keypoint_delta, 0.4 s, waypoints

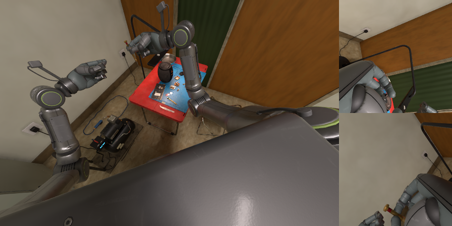R -183 274 479, -88 28 -38, -31 26 91, 0, tips 21 45 127, 22 65 129, 8 54 74, -12 51 66, -26 49 61. L -271 305 447, 90 -12 43, 36 -37 -86, 12, tips 21 -35 128, 21 -77 129, 8 -52 88, -12 -48 79, -26 -46 71. Camera 654, 0 85 52, 100 0 0

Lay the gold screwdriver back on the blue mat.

R636522488536588523534580533t501506497i501495497m500500500r500500500l501500500 L500500500t500501500i500500500m500500500r500500500l500500500
